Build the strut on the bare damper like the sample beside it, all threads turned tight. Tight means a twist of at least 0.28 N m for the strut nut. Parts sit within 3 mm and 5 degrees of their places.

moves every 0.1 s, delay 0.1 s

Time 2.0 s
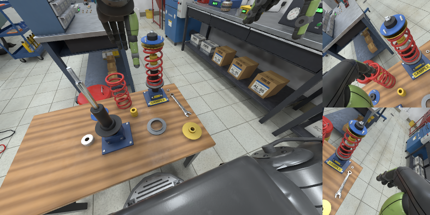C550 R560517327499600500466500594096t515488623i521606624m504606625r487607622l472604602e619516272 L478535333499600500534500406096t515512623i521394624m504394625r487393622l472396602e419503276

hold
Li499500500m500507500r500502500
Li497500500m500533494r500520501l501508504
Li495500500m501555473r501552487l503537506
Li495500500m502550457r502562457l507561486
Lm502527461r502541447l506553460
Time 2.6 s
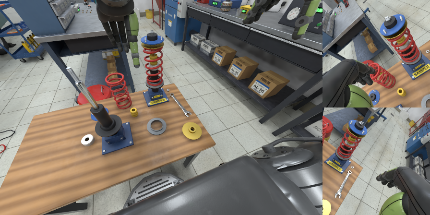C550 R560517327499600500466500594096t515488623i521606624m504606625r487607622l472604602e619516272 L478535333499600500534500406085t515512623i518395624m504429617r488419621l473409608e419503276

Ll504526456
Lm500503492r501501488l500503474
Lm500500495r500500498l500500492
Lm500500496r500500498l501500498
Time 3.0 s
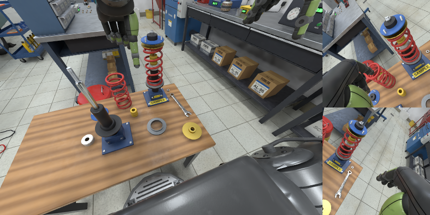C550 R560517327499600500466500594096t515488623i521606624m504606625r487607622l472604602e619516272 L478535333499600500534500406071t515512623i515395624m506457578r490460569l478462565e419503276

Lr500499496l501500496
Rm500497500 Lr500500498l500499497
Ri498500500m500480498r500487501l500497502 Lr500500499l500500498
Ri496500500m501453483r500460494l502476507 Ll500500499
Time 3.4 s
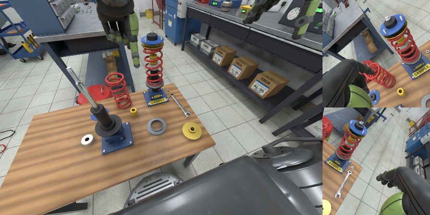C550 R560517327499600500466500594096t515488623i521606624m504604625r487606622l472604602e619516272 L478535333499600500534500406072t515512623i515395624m506457574r490460567l479461560e419503276

Ri495500500m502445459r502439468l506444494
Rm502462454r503450451l507440465
Ri498500500m501485468r502476457l504463454
Rr501495479l501492468
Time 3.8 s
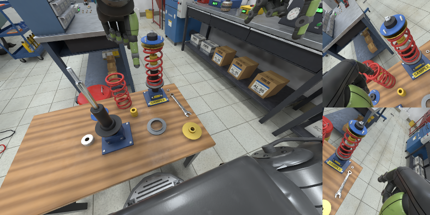C550 R560517327499600500466500594073t515488623i516605624m506546587r489544592l477547595e619516272 L478535333499600500534500406072t515512623i515395624m506457574r490460567l479461560e419503276

Rl500501486
Rr500501495l501501494
hold
Rr500500498
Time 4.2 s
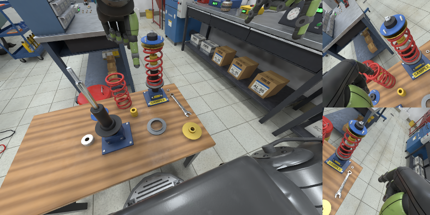C550 R560517327499600500466500594072t515488623i515605624m506543575r490539570l479539561e619516272 L478535333499600500534500406072t515512623i515395624m506457574r490460567l479461560e419503276

R498500500t500504501i500496501r500500499 L498500500t500496501i500508501
R495509501499499503500t500505501 L490504504498501499500t500488502i500510502
R491521503499497507500t500505501i500495501 L481510510496503498500t500492501i500509501
R485533506498495510500t500507502i500492502r500500499 L470517517495504496500t500495500i500506500
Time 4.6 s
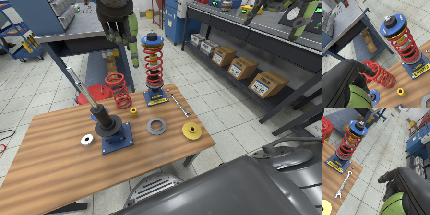C550 R560518327498600499466500594066t515491624i515602625m506543575r490540567l479539559e619517273 L477536333500600499534499406063t515507624i515402625m506457574r490460567l479461560e418504276

R479542509496494512500t500523503i500476503m501500497r500500497l500500498 L463521523494505494500t500497500
R475545510495493513500t500509501i500491501m500500499r500500499l500500499 L459524526494506492500t500496501i500504501
R474544510495493513500t501523500i501479500m500500498r500501498l500500499 L458525526495507492500t500480501i501519501m500500498r500500498l500500498
R474542509495494512500t502536494i503466493m500500497r500500497l500500498 L457525524496507491500t500498500i500499500m500499500r500500499l501500500e474527496
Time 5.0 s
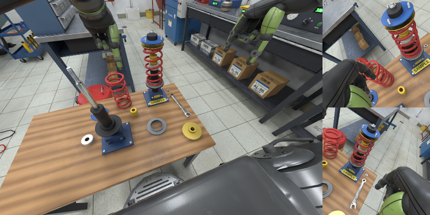C550 R551535330481598493458498591041t515508627i515584628m506543573r490540565l479539558e623535281 L462545342507599490526488404053t515501625i515408625m506457574r490460567l479461560e406515277

R474541508494495512500t499487498i499514498m500500501r500500501l500500502 L456525521498506491500t500503499i500494499m500500501e475527494
R474541507494495512500l500500502 L455526516499505491500m500500501r500500501l500500501e474529491
R472542507495495511500t499469499r500500502 L455528511499506491500
R471542505495496510500 L456530503500507491500
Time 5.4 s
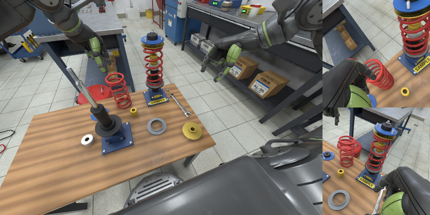C550 R540554334464592482450497587042t515508626i515587627m506543573r490540565l479539559e622554288 L444557351519597484515481403050t515498625i515408625m506456574r490460566l479461559e395527275

R470542503495497510500 L457531495500507490500
R470543502496498510500 L460532486501507490500
R471544502497499509500e495524500 L464534480501508490500
R474543501497500507500e494521501 L469536476501508490500
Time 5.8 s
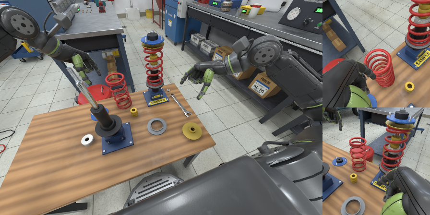C550 R527573336452584473446496584058t515496624i515597625m506543574r490540566l478539559e620566289 L426571349531593481501479402052t515499625i515407625m506456574r490460566l478461560e384541266

R477542501497500504500e490526504 L472538475502508490500
R478540502497500502500 L474541474503507491500
R477538502497500501500 L477542473503506492500
R476537501498500500500 L479543473504504493500e488522467
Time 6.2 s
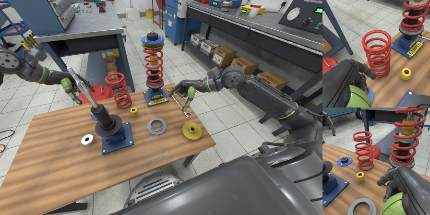C550 R515593337446578468446497584059t515496624i515597625m506543574r490540566l478539559e614581292 L413590337543588479486484402052t515499625i515408625m506456574r490460566l478461560e373557249

R475536501499499499500 L480542473504503493500e490517466
R474534500500499498500 L482542471504502494500
R474535500500499497500 L483543471504501494500
R475534499501498497500 L484541471505500495500
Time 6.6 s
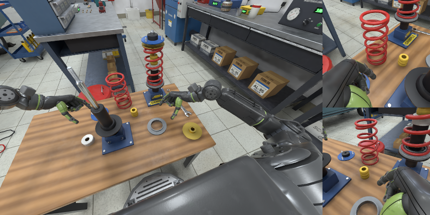C550 R503610337448578466445500583059t515496624i515597625m506543574r490540566l478539559e604594295 L405609325550584482480491402052t515499625i515407625m506456574r490460566l478461560e370565234

R476534499502498498500 L485539472505499496500
R481528498 L489531477504498497500
R488521498501500499500 L492522482502498498500
R495511499501500499500 L496511490
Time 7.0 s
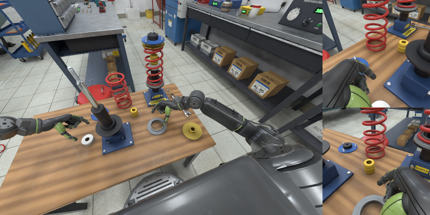C550 R495622337451580466443500582059t515496624i515597625m506543574r490540566l478539559e597601296 L400623316555582488481498402052t515499625i515407625m506456574r490460566l478461560e370569225

R499503500
hold
L501499500500500500500
hold
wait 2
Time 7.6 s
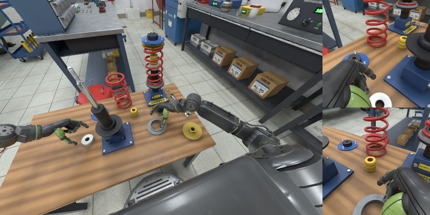C550 R493625337452581466443500582059t515496624i515597625m506543574r490540566l478539559e595603296 L399627313556582489482499402052t515499625i515407625m506456574r490460566l478461560e370570223

R502498500 L501498499
hold
L501498500
hold
hold
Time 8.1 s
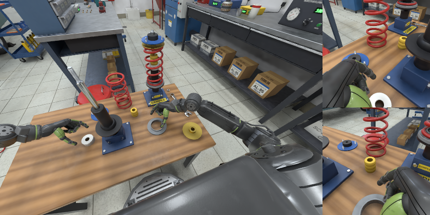C550 R494625337452581466443500582059t515496624i515597625m506543574r490540566l478539559e596602296 L399626313556582489482499402052t515499625i515407625m506456574r490460566l478461560e370570223

R501509500
R502520500
R502528500
R501529501
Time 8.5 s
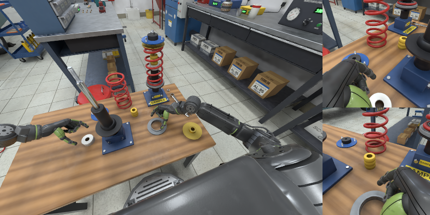C550 R494632337452581466443500582059t515496624i515597625m506543574r490540566l478539559e596604293 L399626313556582489482499402052t515499625i515407625m506456574r490460566l478461560e370570223

R501524500
R501516500
R501508499
hold
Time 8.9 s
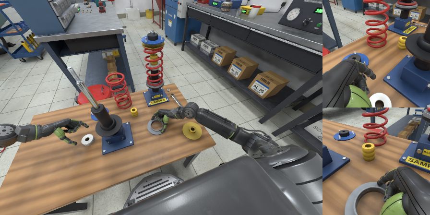C550 R494640338451580466443500582059t516496624i515597625m506543574r490540566l478539559e595606292 L399626313556582489482499402052t515499625i515407625m506456574r490460566l478461560e370570223

hold
Rt498501500
Rt498506500i500495500
hold
Rt498507500i500494500
Rt498507500i500494500
Rt498507501
Rt498514501i500487501m500500498r500501498l501500498
Rt498520500i500481500m500500497r500500497
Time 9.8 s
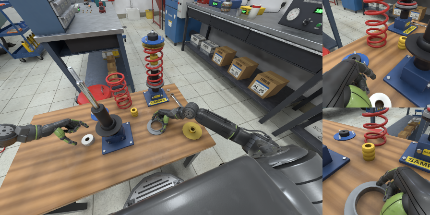C550 R494640338451581466443500582052t518501624i516592625m506543574r490540566l478539559e595606292 L399626313556582489482499402052t515499625i515407625m506456574r490460566l478461560e370570223

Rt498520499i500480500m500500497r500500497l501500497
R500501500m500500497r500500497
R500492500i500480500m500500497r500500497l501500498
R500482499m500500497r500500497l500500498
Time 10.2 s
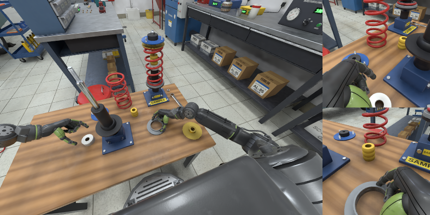C550 R494640338451581467443500582049t518503624i516591625m506543570r490540562l479539556e595606292 L399626313556582489482499402052t515499625i515407625m506456574r490460566l478461560e370570223

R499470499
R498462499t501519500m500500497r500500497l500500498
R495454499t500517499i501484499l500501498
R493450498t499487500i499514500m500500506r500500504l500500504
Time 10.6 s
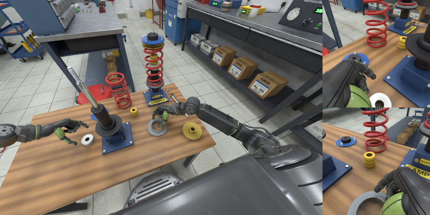C550 R493628337451581467443500582025t516518624i516574625m506543567r490540559l479539554e595603295 L399626313556582489482499402052t515499625i515407625m506456574r490460566l478461560e370570223

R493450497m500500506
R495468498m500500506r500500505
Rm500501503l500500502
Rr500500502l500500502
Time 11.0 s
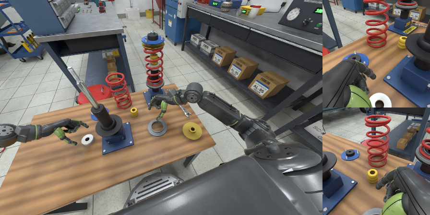C550 R491610336452581467443500582043t515507624i515587626m506543572r490540563l479539558e593600302 L399626313556582489482499402052t515499625i515407625m506456574r490460566l478461560e370570223

R501499500t500499500i500501500
R504504499t500491500i500510500r500500502
R507513498
R510522497
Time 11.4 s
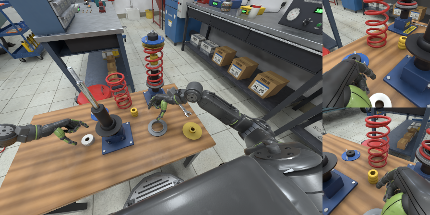C550 R491611336452581466443500582053t515501624i515594626m506544574r490540566l478539560e594600300 L399626313556582489482499402052t515499625i515407625m506456574r490460566l478461560e370570223

R512528497
R509527498500501500500
R505523499
R502514499
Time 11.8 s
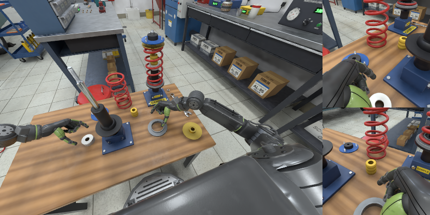C550 R495622335451581466444500583059t515497624i515598625m506544574r490540566l478539560e598601295 L399626313556582489482499402052t515499625i515407625m506456574r490460566l478461560e370570223

hold
R500500500
hold
hold
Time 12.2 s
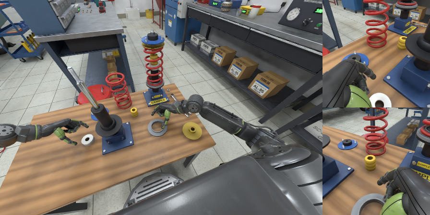C550 R495625335451581467444500583059t515497624i515598625m506544574r490540566l478539560e598602294 L399626313556582489482499402052t515499625i515407625m506456574r490460566l478461560e370570223

R500506499
R500516499
R501524500
R501528500
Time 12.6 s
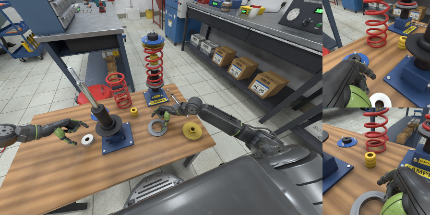C550 R495630335451581466444500583059t515497624i515598625m506544574r490540566l478539560e597603293 L399626313556582489482499402052t515499625i515407625m506456574r490460566l478461560e370570223

R501526499
R500519499
R500510500
hold
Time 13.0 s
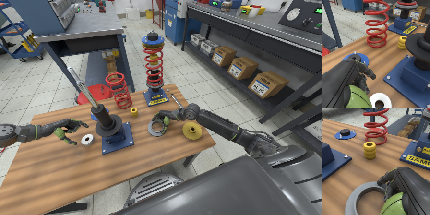C550 R495640335451580466444500583060t516496624i515598626m506544574r490540566l478539560e596606290 L399626313556582489482499402052t515499625i515407625m506456574r490460566l478461560e370570223

hold
Rt499504501i500498500
Rt499507501i500496500
Ri500495500
Rt498505500i499495500
Rt498505500i499494500
Ri499494500
Rt498505500
Rt498506501i500494501r500501499
Rt498513501i500488501m500500497r500500497l501500498
Rt499519500i501482500
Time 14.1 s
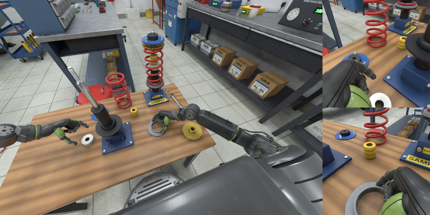C550 R495640336451580467444500583052t517500624i515592625m506544574r490540566l478539560e596606290 L399626313556582489482499402052t515499625i515407625m506456574r490460566l478461560e370570223

Rt499519500m500500497r500500497l501500497
Rt499519500i501482500m500500497r500500497
Ri500482500m500500497l501500497
Rm500500497r500500497
hold
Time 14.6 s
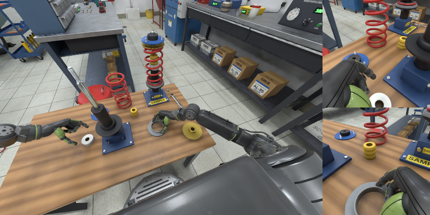C550 R495639336451580467444500583050t517502625i516590626m506544568r491540561l480539555e596606290 L399626313556582489482499402052t515499625i515407625m506456574r490460566l478461560e370570223

Rm500500497r499500497l500500498
hold
Rm500500497r500501498l500500498
hold
Rm500501498l500501499
Rr499501499
hold
R501495500
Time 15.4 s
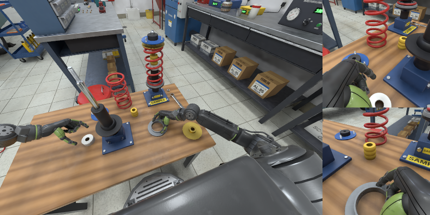C550 R495639336451580467444500583050t517502625i516590626m506545563r490541557l479540552e596606290 L399626313556582489482499402052t515499625i515407625m506456574r490460566l478461560e370570223

R501486500r500501499l500501499
R499473500
R498464499
R496456499t501519500r500502499
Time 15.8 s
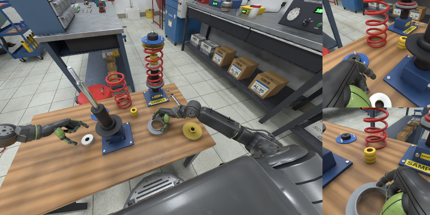C550 R495632335451581467444500583050t516502625i515590626m506545563r490542556l478541551e597604291 L399626313556582489482499402052t515499625i515407625m506456574r490460566l478461560e370570223

R494451498
R492448498
R491447497
R492447497
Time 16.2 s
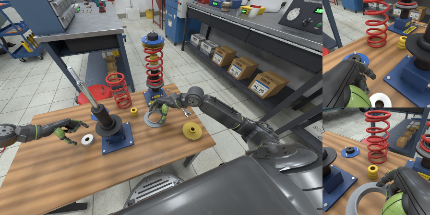C550 R492611334451581467444500583050t516502625i515590626m506545563r490543555l478541551e595600299 L399626313556582489482499402052t515499625i515407625m506456574r490460566l478461560e370570223

R492446498
R492446498
R491447497
R490448497
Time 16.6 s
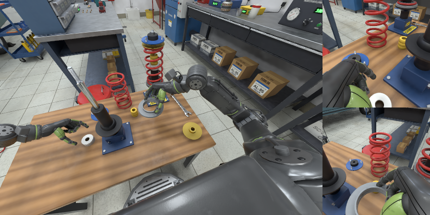C550 R488588333451581467444500583050t516502625i515590626m506545563r490543555l478541551e588594311 L399626313556582489482499402052t515499625i515407625m506456574r490460566l478461560e370570223

R490448497
R488448496
R486449495
R484450495t502518500
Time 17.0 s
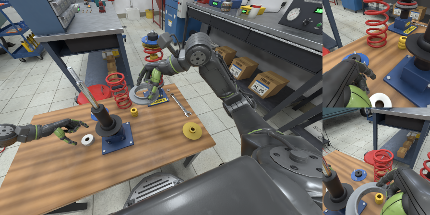C550 R483566332451581466444500583050t516503625i515590626m506545563r490543555l478541551e576583323 L399626313556582489482499402052t515499625i515407625m506456574r490460566l478461560e370570223

R482450494
R480451493
R478453493
R474456492
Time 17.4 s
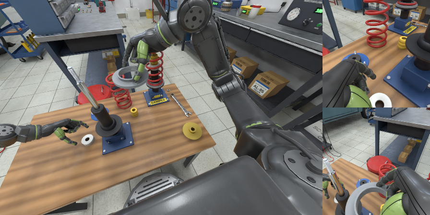C550 R473542329452581466443501582050t517502625i515590626m506545563r490543555l478541551e558563334 L399626313556582489482499402052t515499625i515407625m506456574r490460566l478461560e370570223

R469459491
R463465489
R459473488
R457486487e471475496
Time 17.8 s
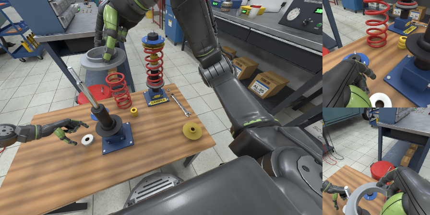C550 R459529325452581466443501582050t517502625i515590626m506545563r490543555l478541551e545551335 L399626313556582489482499402052t515499625i515407625m506456574r490460566l478461560e370570222

R457498487e483476496
R465505489e487483496
R475507492e488494497
R487506496
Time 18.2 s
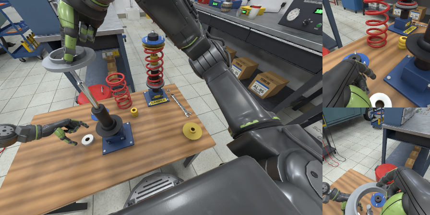C550 R442529321452581466443501582050t517502625i515590626m506545563r490543555l478541551e535541333 L400626313556582489482499402052t515499625i515407625m506456574r490460566l478461560e370569223

R496502498
hold
hold
hold
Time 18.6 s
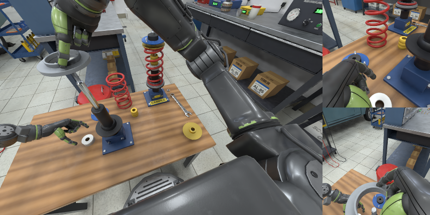C550 R439530320451581466443501582050t517502625i515590626m506545563r490543555l478541551e533541333 L400627313556582489482499402052t515499625i515407625m506456574r490460566l478461560e370570223

hold
R502510499
R502523499
R502535500
R501543500
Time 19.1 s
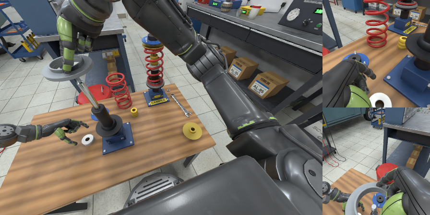C550 R440537320451581466443500582050t517502625i515590626m506545563r490543555l478541551e535548334 L400627313556582489482499402052t515499625i515407625m506456574r490460566l478461560e370570223

R501548499
R502550499
R502551499
R501551499
